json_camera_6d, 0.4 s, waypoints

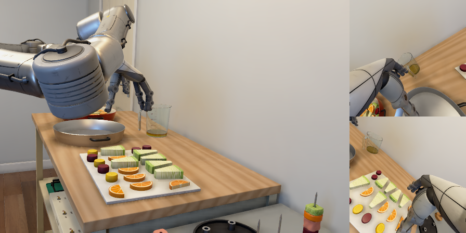R -142 -28 928, -7 98 19, 80 -5 59, 104, tips 9 -10 133, 25 112 135, 7 113 135, -11 113 131. L -263 -110 1371, -7 98 19, -80 5 -59, 104, tips 9 10 133, 25 -112 135, 7 -113 135, -11 -113 131. Base. Camera 385, 7 -98 -19
{"right": {"position": [-0.142, -0.028, 0.928], "rotation": [-0.590, -0.192, 0.784, 0.804, -0.054, 0.592], "gripper": 0.104, "thumb": [0.009, -0.010, 0.133], "index": [0.025, 0.112, 0.135], "middle": [0.007, 0.113, 0.135], "ring": [-0.011, 0.113, 0.131]}, "left": {"position": [-0.263, -0.110, 1.371], "rotation": [0.590, 0.192, -0.785, -0.805, 0.055, -0.591], "gripper": 0.104, "thumb": [0.009, 0.010, 0.133], "index": [0.025, -0.112, 0.135], "middle": [0.007, -0.113, 0.135], "ring": [-0.011, -0.113, 0.131]}, "base": [0.000, 0.000, 0.000]}

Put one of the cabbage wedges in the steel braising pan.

{"right": {"position": [-0.143, -0.029, 0.927], "rotation": [-0.591, -0.190, 0.784, 0.804, -0.057, 0.592], "gripper": 0.104, "thumb": [0.009, -0.010, 0.133], "index": [0.025, 0.112, 0.135], "middle": [0.007, 0.113, 0.135], "ring": [-0.011, 0.113, 0.131]}, "left": {"position": [-0.264, -0.111, 1.371], "rotation": [0.590, 0.191, -0.784, -0.804, 0.058, -0.592], "gripper": 0.104, "thumb": [0.009, 0.010, 0.133], "index": [0.025, -0.112, 0.135], "middle": [0.007, -0.113, 0.135], "ring": [-0.011, -0.113, 0.131]}, "base": [-0.002, -0.040, -0.120]}
